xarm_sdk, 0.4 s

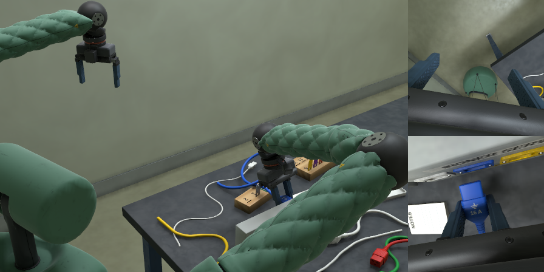R 780 -351 64, -10 -31 -95, -79 60 -11, 33. L 865 267 344, 0 0 -100, 0 -100 0, 110. Camera -534 -517 1013, 83 26 -48, 30 -96 -1
right.set_servo_cartesian([779.9, -350.9, 64.2, -173.1, -17.7, -129.3])
right.set_gripper_position(256)
left.set_servo_cartesian([865.3, 266.8, 344.1, -179.9, 0.1, 0.0])
left.set_gripper_position(850)

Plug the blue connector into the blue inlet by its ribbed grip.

right.set_servo_cartesian([770.3, -348.0, 58.6, -173.1, -17.9, -129.2])
right.set_gripper_position(182)
left.set_servo_cartesian([864.8, 267.1, 344.5, -179.9, 0.2, 0.1])
